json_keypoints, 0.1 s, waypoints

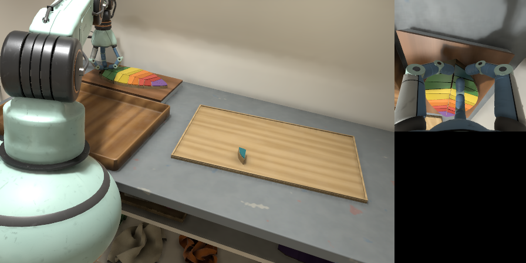R 613 287 40, -4 -7 -100, 95 -32 -2, 24, tips 0 -21 132, 17 10 133, -17 10 133. Base. Camera -535 -459 600, 82 25 -51, 35 -93 10
{"arm": {"points": [618.8, 295.3, 159.9, 592.8, 293.5, 40.7, 634.0, 279.6, 39.9], "thumb": [0.0, -20.7, 132.1], "index": [16.8, 9.6, 132.7], "middle": [-16.6, 9.6, 132.6]}, "base": [0.0, 0.0, 0.000]}

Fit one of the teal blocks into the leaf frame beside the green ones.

{"arm": {"points": [618.0, 294.4, 160.0, 591.3, 293.9, 40.7, 635.5, 279.1, 40.0], "thumb": [0.0, -22.5, 132.1], "index": [18.4, 10.6, 132.7], "middle": [-18.2, 10.5, 132.7]}, "base": [0.7, 0.0, 0.000]}
